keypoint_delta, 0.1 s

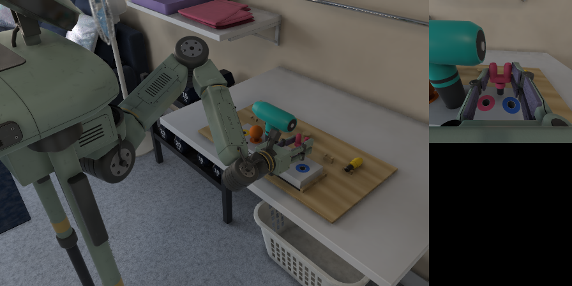R 213 620 838, 73 14 67, 68 -3 -73, 43. Base. Camera 738, -3 59 81, 100 5 0

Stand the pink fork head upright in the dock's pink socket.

R467511510509485493496487506 B500500500
